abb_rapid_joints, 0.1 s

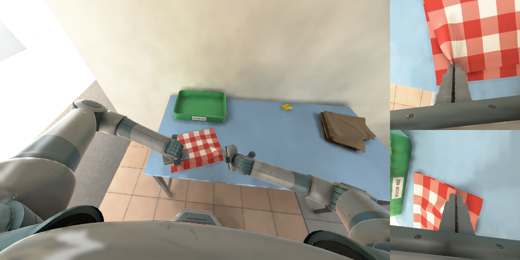R joints 31 42 -76 117 3 -62 154, 540 -133 38, 63 22 -74, -70 -24 -67, 2. L joints 70 30 -117 121 43 -76 125, 442 136 41, 20 6 -98, 33 -94 1, 2. Torso joints 861. Base. Head 5 52. Camera 130 6 779, 61 5 -79, 9 -100 0
T_ROB_R: MoveAbsJ [30.6,41.7,-75.5,116.9,2.6,-61.6,153.7], vmax, fine, tool0;
T_ROB_R: g_MoveTo 1.9;
T_ROB_L: MoveAbsJ [70.0,29.9,-117.3,121.1,42.8,-75.9,124.7], vmax, fine, tool0;
T_ROB_L: g_MoveTo 2.4;
Set_torso [861.0];
Set_base [0.0,0.0,0.0];
Set_head [5.1,52.1];

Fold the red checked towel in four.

T_ROB_R: MoveAbsJ [30.3,41.8,-75.5,117.2,2.3,-61.6,153.9], vmax, fine, tool0;
T_ROB_R: g_MoveTo 0.0;
T_ROB_L: MoveAbsJ [69.7,29.9,-117.4,121.3,42.5,-76.2,125.1], vmax, fine, tool0;
T_ROB_L: g_MoveTo 0.0;
